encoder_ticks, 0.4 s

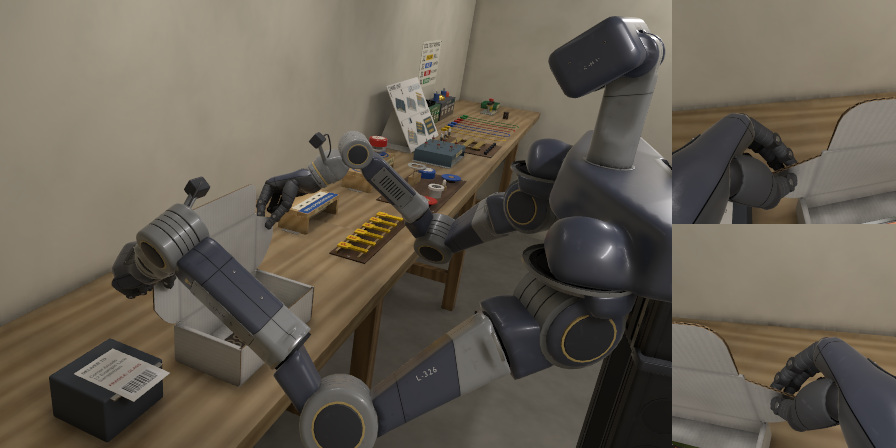R joints 41 57 -43 95 47 -80 54, 606 -182 1033, 19 58 -79, 95 -32 0, 0, tips 15 40 124, 24 53 125, 6 54 125, -10 40 63, -21 39 57. L joints 21 65 -27 64 57 -79 22, 668 126 1032, -6 -61 -79, -100 8 1, 0, tips 15 -39 124, 23 -53 125, 6 -53 125, -10 -40 63, -21 -39 57. Torso joints 538. Base. Camera 237 868 1495, 19 -91 -38, -97 -24 9
2510,2696,1558,3124,2583,1141,2666,0,15,40,124,24,53,125,6,54,125,-10,40,63,-21,39,57,2291,2787,1738,2774,2695,1146,2297,0,15,-39,124,23,-53,125,6,-53,125,-10,-40,63,-21,-39,57,538,0,0,2048

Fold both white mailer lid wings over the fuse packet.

2494,2679,1518,3210,2430,1084,2865,0,16,54,119,22,47,123,5,46,122,-10,40,58,-21,39,53,2307,2725,1709,2921,2561,1158,2495,0,16,-52,119,23,-49,123,5,-46,122,-10,-40,60,-21,-39,54,539,0,0,2048
